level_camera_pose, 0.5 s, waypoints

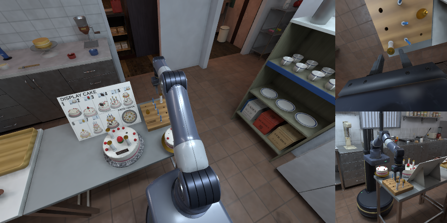R -52 626 733, 0 100 0, -93 0 -37, 44. Base. Camera 779, 0 76 65, 100 0 0
R487657433500600500407500463044 B500500500

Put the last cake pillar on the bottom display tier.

R487670433500600500408500462044
